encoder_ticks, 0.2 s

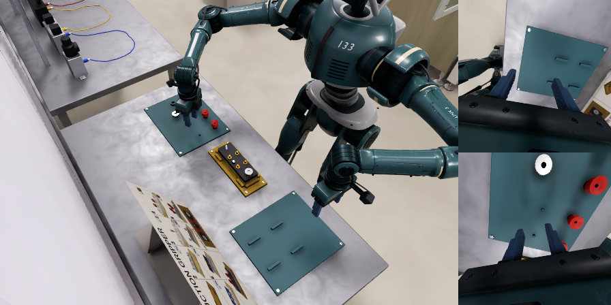R joints 71 48 -81 92 -103 85 -75, 489 -256 70, 0 0 -100, -88 -48 0, 39. L joints 107 72 -110 115 -87 84 -49, 397 333 167, 0 0 -100, 100 -2 0, 69. Torso joints 452. Base. Camera 911 584 1035, -36 -51 -78, -82 58 0
2855,2598,1126,3098,879,3019,1194,39,3264,2863,796,3352,1061,3009,1490,69,452,0,0,2048

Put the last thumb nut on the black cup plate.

2858,2655,1119,3056,898,2993,824,42,3264,2863,796,3352,1061,3009,1490,69,452,0,0,2048
